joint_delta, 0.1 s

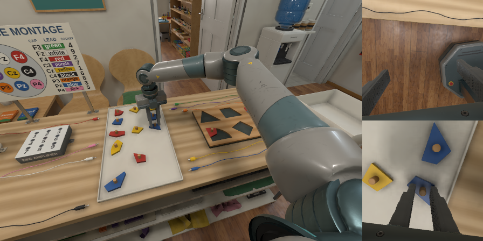R joints 96 31 -107 81 -83 76 55, 699 -206 30, 0 0 -100, -12 -99 0, 28. L joints -5 120 12 130 117 -76 41, 390 411 228, 0 0 -100, 0 -100 0, 128. Torso joints 623. Base. Head -29 41. Camera 129 -40 557, 66 -37 -66, -48 -88 0

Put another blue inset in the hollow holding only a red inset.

R500499500498501501499479 B500500500
